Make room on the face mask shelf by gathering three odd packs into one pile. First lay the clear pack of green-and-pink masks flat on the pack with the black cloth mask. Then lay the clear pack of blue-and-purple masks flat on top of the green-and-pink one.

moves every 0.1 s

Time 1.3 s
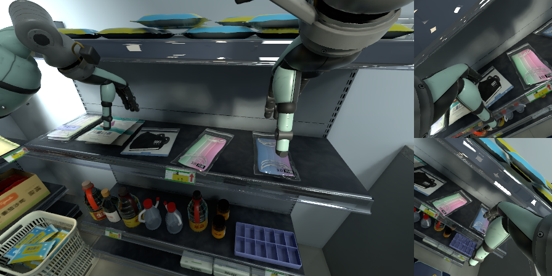C532 R527530308501600500521500598096t515488623i521606624m504606625r487607622e601490266 L440545352500600500480500402096t515512623i521394624m504394625r487393622e374540290

R500500498 L500500498
L501501495501502500500t500497501i500503501m500504500r500504500
L504503491502506500500t500496501i500502501m500501500r500505500
L506506486503510501500t500486503i500508502m500504500
L508508482503513501500t500499500i500501500r500501500
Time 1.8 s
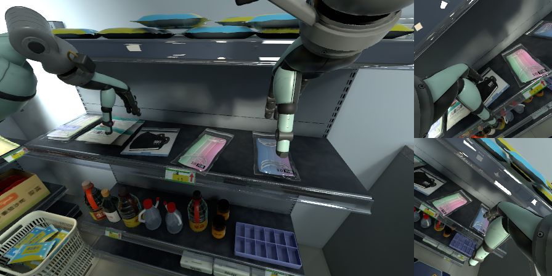C532 R527530308501600500521500598096t515488623i521606624m504606625r487607622e601491266 L442547348499600503470502405090t515504625i521401626m504397625r488398622e372541288

L509510480503515502500t500495501i500501500m500502500r500501500
L510511478504517502500t500505499m500501500
L511512477505518501500m500501500
L512512477504518501500
L512512478504518501500
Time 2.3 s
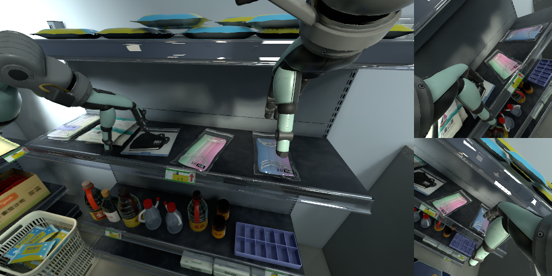C532 R527530308501600500521500598096t515488623i521606624m504606625r487607622e601491266 L448553338497599511443508418092t515508624i521404627m504399625r488399622e367542280

L512512478504518501500
L511512479505518501500
L512512480505518502500
L512512481505518502500
L512512481504518502500
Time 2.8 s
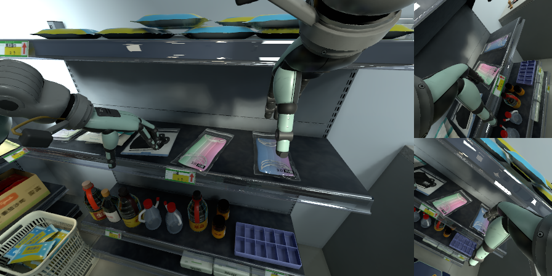C532 R527530308501600500521500598096t515488623i521606624m504606625r487607622e601491266 L454560329499598521419511442092t515508624i521404627m504399625r488399622e364543273

L512512483504518501500
L513512484504518501500
L514511486504518501500
L514511488504519502500
L516511493505519502500
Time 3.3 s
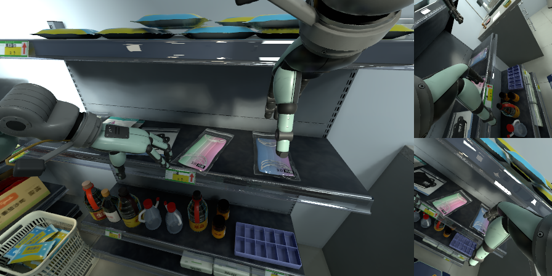C532 R527530308501600500521500598096t515488623i521606624m504606625r487607622e601491266 L462566323504596528405511473092t515508624i521404627m504399625r488399622e363544272

L517511497505518501500
L519511505505518501500
L521511514505518502500
L524511525504518502500e528517544
L527510533504517502500e534518547
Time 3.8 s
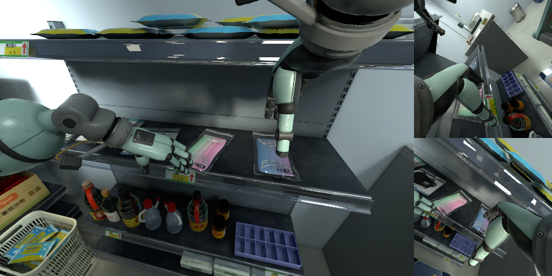C532 R527530308501600500521500598096t515488623i521606624m504606625r487607622e601491266 L473572331511594533401509506092t515508624i521404627m504399625r488399622e370550285

R500499499 L528509540505517502500
L527510542505516502500
L525509544504514501500
L524507544504512501500
L522506541504511501500
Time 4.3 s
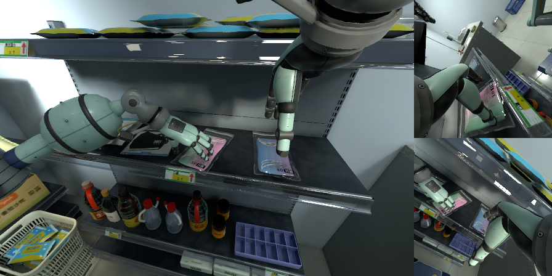C532 R527530308501600500521500598096t515488623i521606624m504606625r487607622e601490266 L487577354517592535405506532092t515508624i521404627m504399625r488399622e388557304

L520505538504509501500
L517504533503508501500
L514503528502506501500
L511502523502505500500e530499516
L509501519502504500500
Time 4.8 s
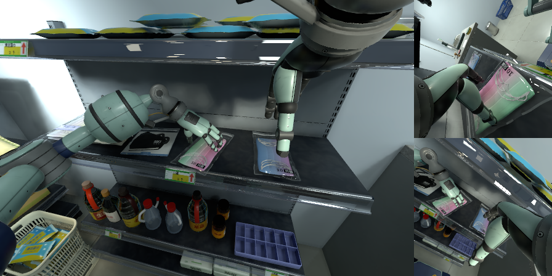C532 R527530308501600500521500598096t515488623i521606624m504606625r487607622e601491265 L495579370521591536410503544092t515508624i521404627m504399625r488399622e403559314

L506500512
L502500504
L500499500501500500500
hold
hold
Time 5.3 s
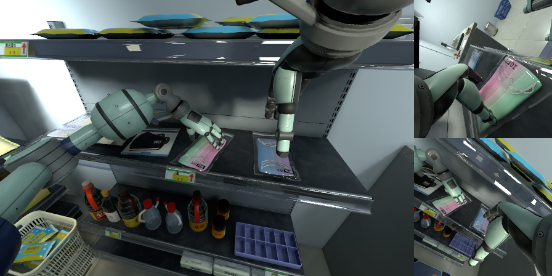C532 R527530308501600500521500598096t515488623i521606624m504606625r487607622e601491266 L496579372522591537411503546092t515508624i521403627m504399625r488399622e407558316

L499505498
L499516498
L499521498500499500500
L499518498
L499513498i501496498
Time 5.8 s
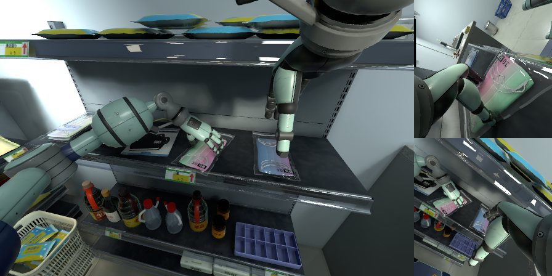C532 R527530308501600500521500598096t515488623i521606624m504606625r487607622e602491266 L496585372522590537411504545095t513509624i519400626m504399625r488399622e406561315

L499511499t501499500i502496498
Lt503497501i502496499r500501500
Lt503492502i502500500m500502500r500504500
Lt503489503i502503501m500503500
Lt504491502r500503500
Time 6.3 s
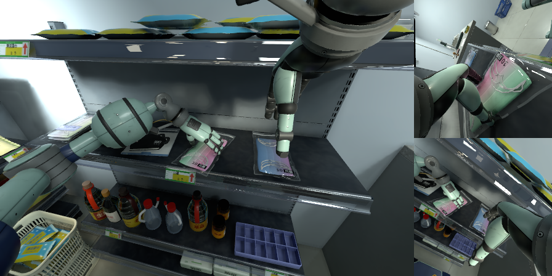C532 R527530308501600500521500598096t515488623i521606624m504606625r487607622e601491266 L496585372522590538411503544095t511508624i518396625m504399625r488402622e405562315

Lr500502500
Lt505495501
L500505499t505488502i503508502m500504500r500502500
L500500499t505480502i502513503m500506500
L500499499t505476502i502515503m500507500
L500500499t504480500i501513502m500507500r500502500
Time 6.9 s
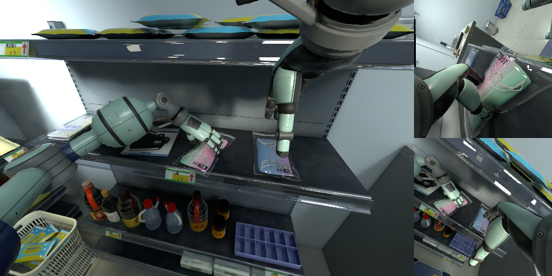C532 R527530308501600500521500598096t515488623i521606624m504606625r487607622e601491266 L496585372522590537411503545072t513492626i519403626m504405625r488405621e406561315

Lt503486499i501512501m500506500r500504500
L499501499t502490498i501511500m500506500r500505500
Lt501487497i501515499m500511500r500507500
Lt501487496i501515498m500512499r500509500
Lt501487497i501515498m500512499r500511500
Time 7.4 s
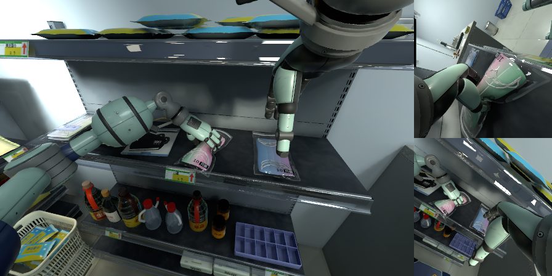C532 R527530308501600500521500598096t515488623i521606624m504606625r487607622e601491266 L496584372522590537411503545041t516474623i519418626m504418625r488413621e406561315

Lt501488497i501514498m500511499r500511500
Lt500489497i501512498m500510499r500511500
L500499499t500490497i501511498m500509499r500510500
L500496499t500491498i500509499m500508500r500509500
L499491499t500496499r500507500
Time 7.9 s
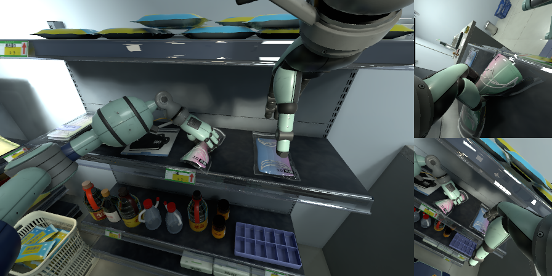C532 R527530308501600500521500598096t515488623i521606624m504606625r487607622e601491266 L496584372521591537411503545013t517461620i521434624m504432624r488429622e406561315

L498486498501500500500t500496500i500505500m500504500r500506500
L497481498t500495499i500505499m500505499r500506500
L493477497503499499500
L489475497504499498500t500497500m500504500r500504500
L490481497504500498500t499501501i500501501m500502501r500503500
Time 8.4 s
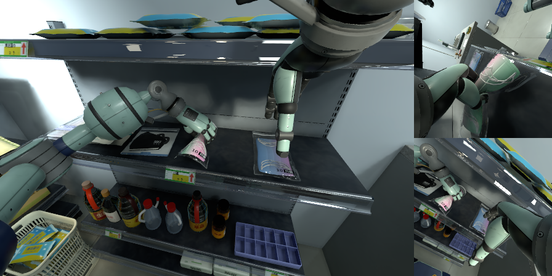C532 R527530308501600500521500598096t515488623i521606624m504606625r487607622e601491266 L493575372522589540410502544006t517459621i520438623m504438624r488437622e403558315

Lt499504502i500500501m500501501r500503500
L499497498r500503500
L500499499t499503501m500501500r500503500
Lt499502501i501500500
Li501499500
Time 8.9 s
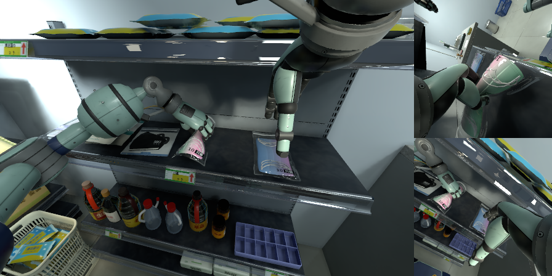C532 R527530308501600500521500598096t515488623i521606624m504606625r487607622e601491266 L492573372523588542410502545013t516466624i521437625m504438625r488440622e402557314

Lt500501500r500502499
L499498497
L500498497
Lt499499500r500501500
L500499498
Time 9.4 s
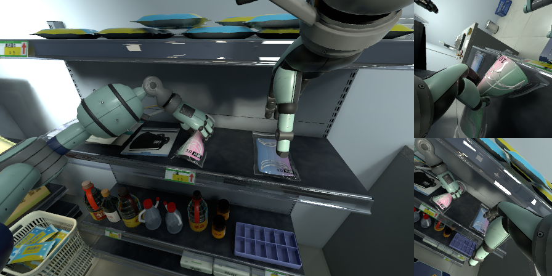C532 R527530308501600500521500598096t515488623i521606624m504606625r487607622e601491266 L492573371523588541411502545017t516468624i521435625m504438625r488441621e402557314

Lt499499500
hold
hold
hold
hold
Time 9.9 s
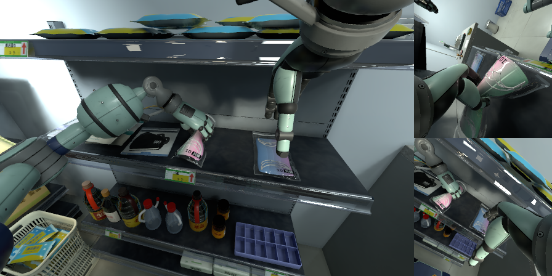C532 R527530308501600500521500598096t515488623i521606624m504606625r487607622e601491266 L492573371523588541411502545017t515469624i521436625m504438625r488441622e402557314

hold
hold
L487499502500497500500e498498499
L474498505500493500500
L462498508501490500500
L457499509501488499500
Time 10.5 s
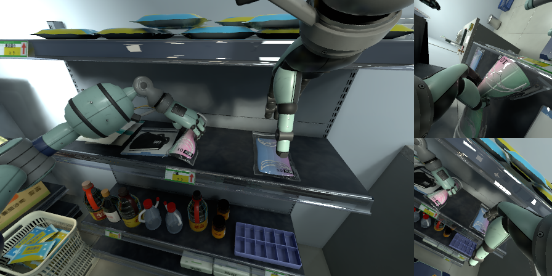C532 R527530308501600500521500598096t515488623i521606624m504606625r487607622e601491266 L483573374519588544407502537017t515469624i521435625m504438625r488441622e396556310

L451499511501486499500
L449499513501486500500
L449498513501486500500
L452499512501487500500e486497488
L457503510501488500500e489498490
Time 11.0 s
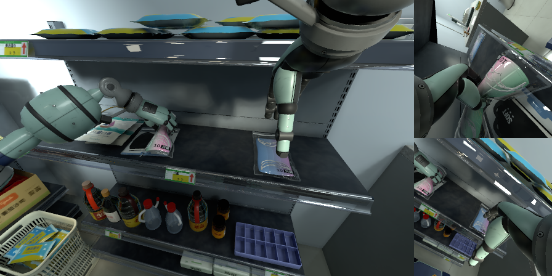C532 R527530308501600500521500598096t515488623i521606624m504606625r487607622e601491266 L457573380509587548401503513017t515469624i521435625m504438625r488441622e382555300

L464507509501490500500e494501494
L475515506501493500500e498505497
L485519504501496500500
L493519502500498500500
L497515501
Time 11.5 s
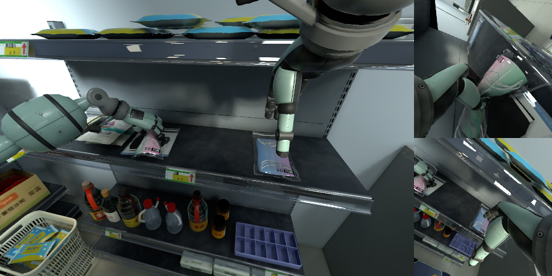C532 R527530308501600500521500598096t515488623i521606624m504606625r487607622e601491266 L445580384503587550400503502017t515469624i521436625m504438625r488441622e377556294

L500508500
L500503499i500500501
L500500498t500499500
hold
hold
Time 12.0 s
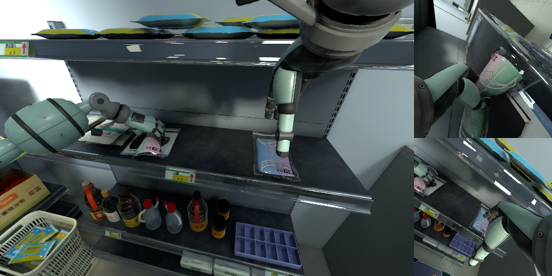C532 R527530308501600500521500598096t515488623i521606624m504606625r487607622e601491266 L445583385503587550400503502018t515470625i521435626m504438625r488441622e377557294

hold
hold
Lr500501500
hold
hold
Lt500498499
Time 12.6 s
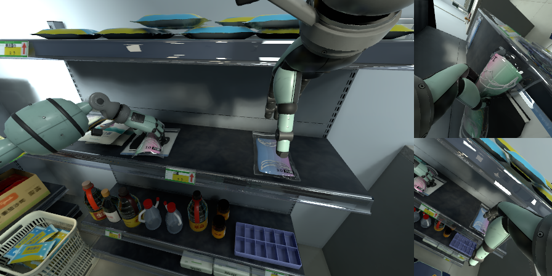C532 R527530308501600500521500598096t515488623i521606624m504606625r487607622e601491266 L445583385503587550400503502018t515470625i521435626m504438625r487442622e377556294

hold
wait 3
L500498499t499505502i500495501m500494502r500493501
Lt499521503i500479502m500482503r499475503
L500497498t500532500i500471500m500469501r500461500
L499497498t500532498i500471498m500467498
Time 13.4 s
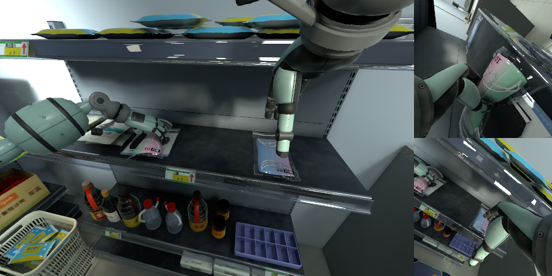C532 R527530308501600500521500598096t515488623i521606624m504606625r487607622e601491266 L445582385503587550400503502055t515489627i521416628m504421628r487419625e377556294

L499497499t501525496i500477496m500474496
L499496499t500514497i499486497m500487498r500492498
L500495498t500502499i500497499m500497499
L500493498t500497501i500504501m500502501
L500491498
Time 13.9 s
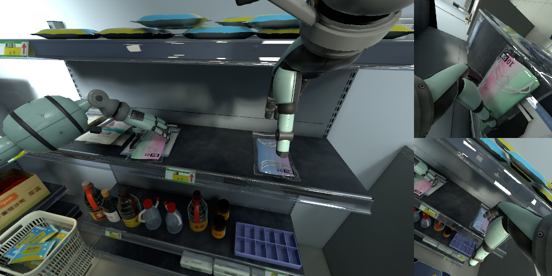C532 R527530308501600500521500598096t515488623i521606624m504606625r487607622e601491266 L445580385503587550400503502096t515511623i521397625m504397625r487399622e377556294

L502486499t500497501
L505483498
L515484496i500501500
L526488494500501500500
L537493492499502500500
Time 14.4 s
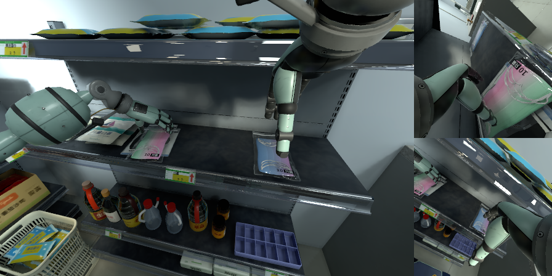C532 R527530308501600500521500598096t515488623i521606624m504606625r487607622e601491266 L451573384504587550400503502094t515508624i521399625m504399626r487399622e380554298

L544498491499503500500
L549499490499503500500e530503526
L552498489499503500500e532502526
L553498489e534500526
L554499488499503500500e538503526
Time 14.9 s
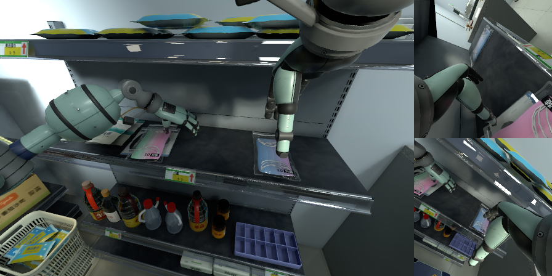C532 R527530308501600500521500598096t515488623i521606624m504606625r487607622e601491266 L476573379505588547400502507094t515508624i521399625m504399626r487399622e391555308

L554498489499503500500e540502525
L553499489499503500500
L553498489500503500500
L553499488499503500500
L553499488499503499500
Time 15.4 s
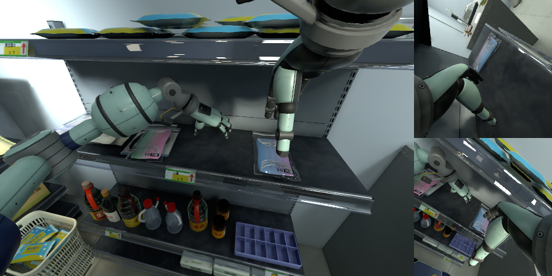C532 R527530308501600500521500598096t515488623i521606624m504606625r487607622e601490266 L504573375507589545401502512094t515508624i521399625m504399626r487399622e410554318

L553498489499503499500
L553498489500503500500
L552499489500503500500
L551499489499503500500e550496508
L550498489e548494505
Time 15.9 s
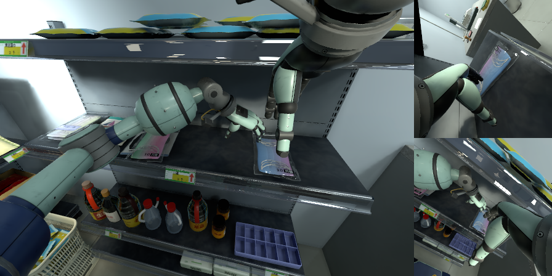C532 R527530308501600500521500598096t515488623i521606624m504606625r487607622e601490266 L531573370509590542402502517094t515508624i521399625m504399626r487399622e432553324

L546499490500502499500
L540501490500502500500
L534503492499502500500
L529505493
L521510494500501499500
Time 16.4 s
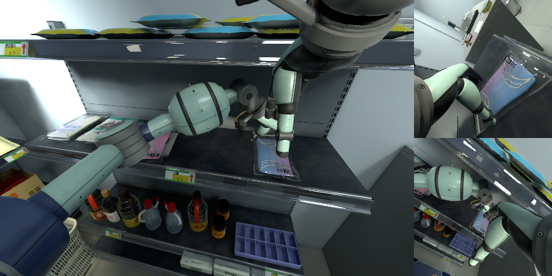C532 R527530308501600500521500598096t515488623i521606624m504606625r487607622e601491266 L552574367510591541402502520094t515508624i521399625m504399626r487399622e450551325

L514511495
L506508497500501500500
hold
hold
hold
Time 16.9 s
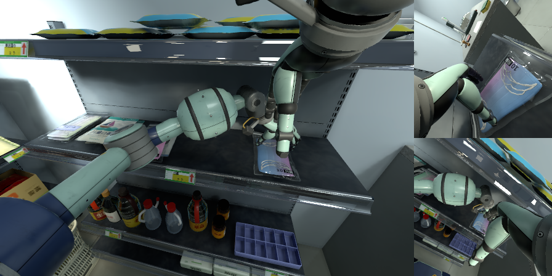C532 R527530308501600500521500598096t515488623i521606624m504606625r487607622e601491266 L556578366511591540402503521094t515508624i521399625m504399626r487399622e454553324

L500507498
L500515498501501500500
L500518498501502500500
L499515498
L499511498500501500500
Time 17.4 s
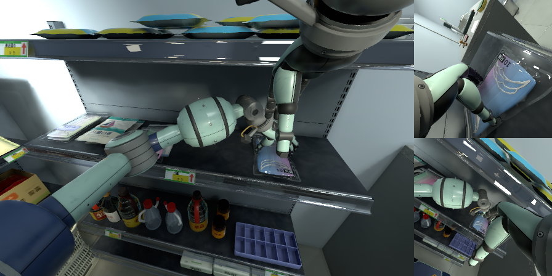C532 R527530308501600500521500598096t515488623i521606624m504606625r487607622e601491266 L556585366512590541403503523094t515508624i521399625m504399626r487399622e453557324

L499509498500501500500
L500507498
Li501501501
Lt502498501i501502501
Lt503497501
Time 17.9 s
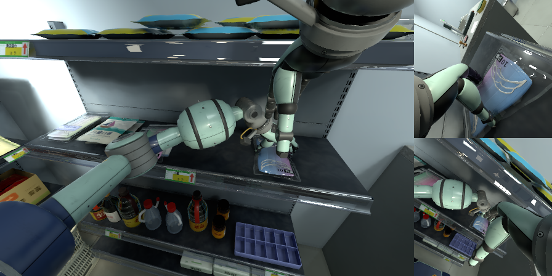C532 R527530308501600500521500598096t515488623i521606624m504606625r487607622e602491266 L557585366513590541403503524096t513510624i520397625m504399626r487399622e453558324

Li502503501
Lr500501500
Lt502492502i501506502m500502500r500504500
L499504499t502487503i501510502m500504500r500506500
L499502499t502479504i501514503m500506500
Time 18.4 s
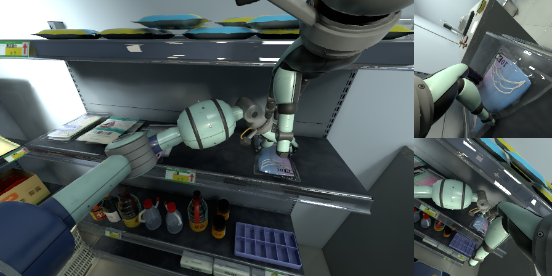C532 R527530308501600500521500598096t515488623i521606624m504606625r487607622e602491266 L557585366513590541403503524090t512505625i520400626m504401626r487403621e453558324

L499500500t503477503i500515502m500506500
Lt503480502i500512501m500505500r500502500
Lt503486500i500510500m500504500
Lt502491499i501508500m500503500r500503500
L499502498t502492499i501508500m500503500r500503500
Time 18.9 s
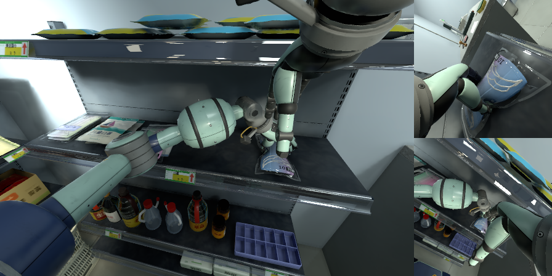C532 R527530308501600500521500598096t515488623i521606624m504606625r487607622e601491266 L556585366513590541403503524060t514484627i520411627m504408626r487407621e453557324

Lt502493499i501508500m500504500r500504500
L499501499t502493498i500508499m500505499r500505500
Lt502493498i500509499m500505499r500505500
Lt502483494i500519497m500516498r500507500
Lt501485495r500508500
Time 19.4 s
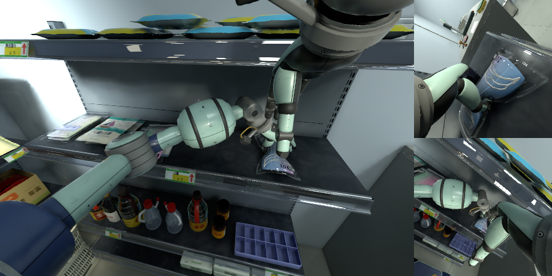C532 R527530308501600500521500598096t515488623i521606624m504606625r487607622e601491266 L556585366513590541403503524035t516472623i520424625m504420624r487415621e453558324

L499499498t501486496i501516498m500513499r500510500
L499494498500500500500t500490498i501511499m500509500r500511500
L498488498i501509499m500507500r500511500
L497481498501500498500t500492498i500508499m500507500r500511500
L494475498501500496500t500492498i500507499m500507500r500511500e498491502
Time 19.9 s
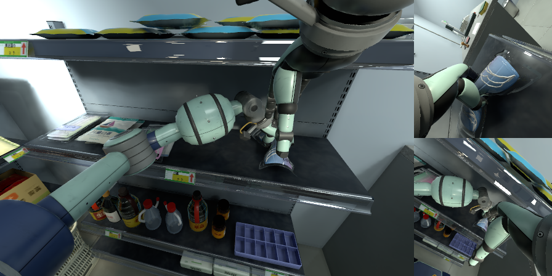C532 R527530308501600500521500598096t515488623i521606624m504606625r487607622e601491266 L556581366514590541403504524011t516461621i521438623m504433624r487430622e452556324

L489471497502500494500i500506499
L487471497502500493500t500494499i500506499m500505500r500507500
L491482497501500495500t500498500i500504500r500505500
L497493498t500501501i500502500r500505500
Lt499503501r500504500
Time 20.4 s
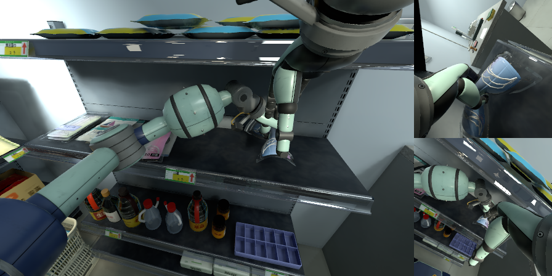C532 R527530308501600500521500598096t515488623i521606624m504606625r487607622e602491266 L552571366521588543404512524006t516461622i521441624m504439624r487440622e446553325

Lt499503501i500501500m500501500r500504500
Lt499503501i500500501
Lt499503501i500499501m500499501
hold
Lm500500501
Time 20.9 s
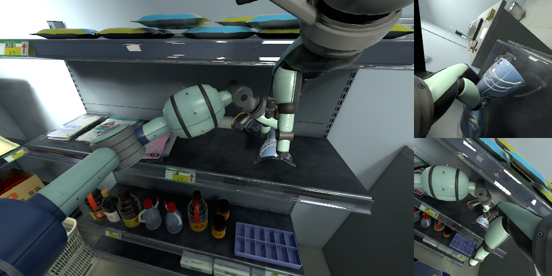C532 R527530308501600500521500598096t515488623i521606624m504606625r487607622e601491266 L552571365521588543404512524014t515468624i521439625m504438625r487443622e446553325

hold
Lt500500501
Lr500502499
Lt500499500
Lm500501500
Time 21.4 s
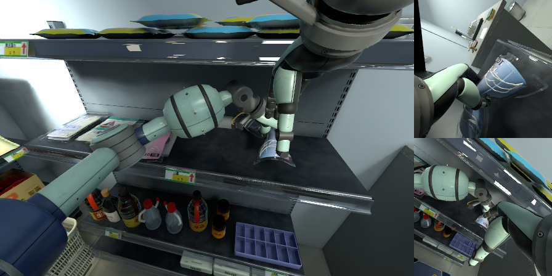C532 R527530308501600500521500598096t515488623i521606624m504606625r487607622e601491266 L552571365521588543404512524016t515470625i521439625m504439625r487443622e446553325

Lt500497499r501502500
hold
hold
hold
hold
hold
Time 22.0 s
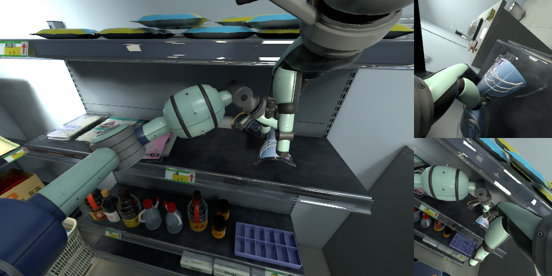C532 R527530308501600500521500598096t515488623i521606624m504606625r487607622e601491266 L552571365521588543404512524015t516469624i521439625m504440625r488444622e446553325

L487498500501499499500
L473497503501498499500
L461497505500497499500
L456497505500497499500
L450497507500497498500
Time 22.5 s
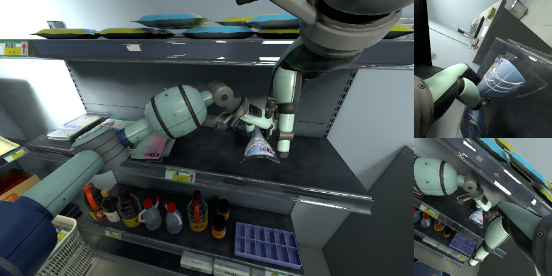C532 R527530308501600500521500598096t515488623i521606624m504606625r487607622e602491266 L538570368521587545403513521015t516469624i521439625m504440625r488444622e433556324

L448497507500497498500
L446496508500497498500e461503491
L445496508500497499500
L445496508500496499500
L446497507500496499500
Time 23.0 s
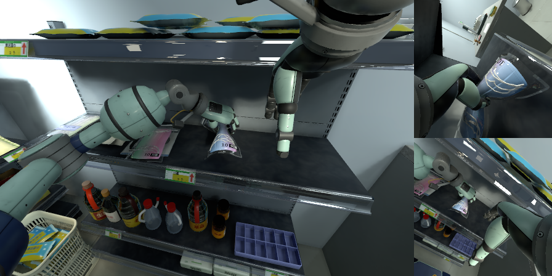C532 R527530308501600500521500598096t515488623i521606624m504606625r487607622e601491266 L511568372521586546402516515015t516469624i521439625m504440625r488444622e410557318

L446497508500497498500
L445497508500497498500
L445497508500496499500
L446497508500496499500
L446497508500497499500
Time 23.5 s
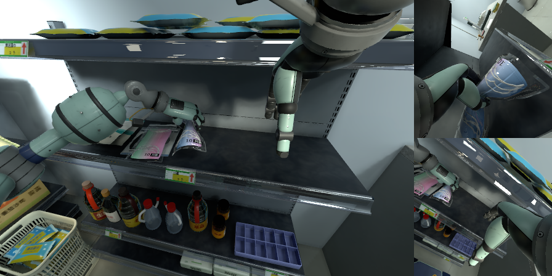C532 R527530308501600500521500598096t515488623i521606624m504606625r487607622e602491266 L482567377521585548402519509015t516469624i521439625m504440625r488444622e391558307

L445497508500497498500e480499484
L445497508500496498500e482497485
L446498508500496499500e486498487
L449500508500497500500e491499491
L455504507500497502500
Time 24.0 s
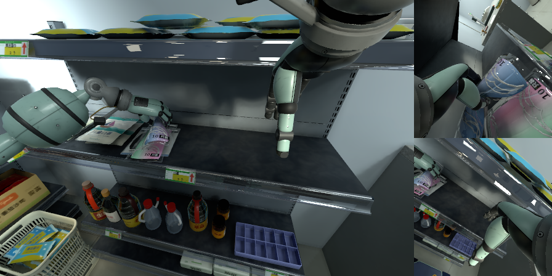C532 R527530308501600500521500598096t515488623i521606624m504606625r487607622e602491266 L455567381521584550402522504015t516469624i521439625m504440625r488444622e378556295

L467513506500498506500
L480519504500498509500
L492522502500499510500
L498519500501500509500
L501515499501500508500
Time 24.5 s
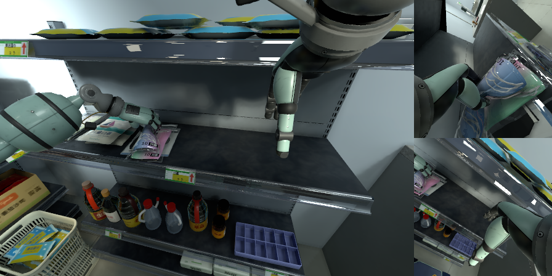C532 R527530308501600500521500598096t515488623i521606624m504606625r487607622e601491266 L444576384508586550400509501015t516469624i521439625m504440625r488444622e377557293

L501510499500500506500
L501505499500500503500
hold
hold
hold
